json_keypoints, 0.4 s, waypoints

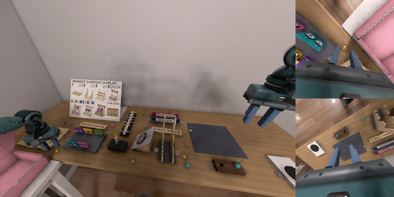R 350 -373 300, 1 0 -100, 42 91 1, 31. L 453 485 47, 0 1 -100, -39 92 0, 31. Base. Camera 119 -4 538, 86 -3 -52, -4 -100 0
{"right": {"points": [349.0, -373.5, 420.0, 338.8, -396.3, 299.9, 360.4, -349.8, 300.2]}, "left": {"points": [452.5, 484.7, 167.4, 443.0, 508.7, 47.5, 462.6, 461.8, 47.3]}, "base": [0.0, 0.0, 0.000]}

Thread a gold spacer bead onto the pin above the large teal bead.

{"right": {"points": [349.0, -373.4, 419.9, 338.9, -396.3, 299.8, 360.5, -349.7, 300.1]}, "left": {"points": [457.7, 487.5, 135.1, 455.6, 513.3, 15.2, 460.3, 462.7, 15.0]}, "base": [-0.2, 0.1, 0.000]}
